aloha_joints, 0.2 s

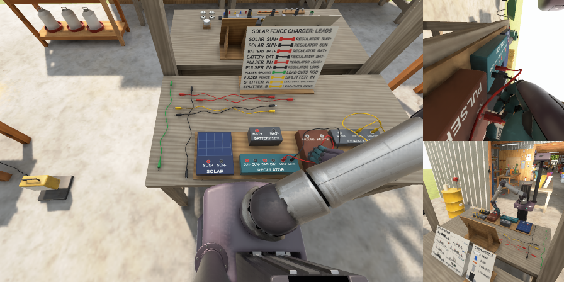R joints 68 59 -7 92 -130 -84 -43, 331 -308 931, 77 15 -62, -17 99 3, 11, tips 17 29 106, 17 65 108, 6 43 75, -10 40 68, -22 40 59. Torso joints 777. Base. Head 0 62. Camera 5 151 1643, 47 0 -88, 0 -100 0
[1.182, 1.030, -0.119, 1.609, -2.268, -1.468, -0.752, 0.11, 0.017, 0.029, 0.106, 0.017, 0.065, 0.108, 0.006, 0.043, 0.075, -0.010, 0.040, 0.068, -0.022, 0.040, 0.059, 0.777, 0.000, 0.000, 0.000, -0.001, 1.081]

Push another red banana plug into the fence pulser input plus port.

[1.177, 0.990, -0.123, 1.631, -2.269, -1.478, -0.741, 0.11, 0.017, 0.029, 0.106, 0.017, 0.065, 0.108, 0.006, 0.044, 0.077, -0.010, 0.040, 0.067, -0.021, 0.040, 0.059, 0.777, 0.000, 0.000, 0.000, -0.001, 1.081]
